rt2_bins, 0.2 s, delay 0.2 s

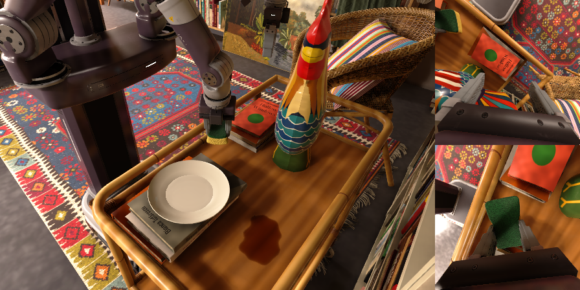R 384 103 769, -13 21 -97, 83 55 0, 47. L 364 377 930, 0 -1 -100, -43 90 -1, 94. Camera 805 -414 1284, -48 59 -65, 77 64 1

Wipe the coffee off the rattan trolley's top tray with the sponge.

0 134 124 134 128 128 107 133 128 128 128 128 128 128 0
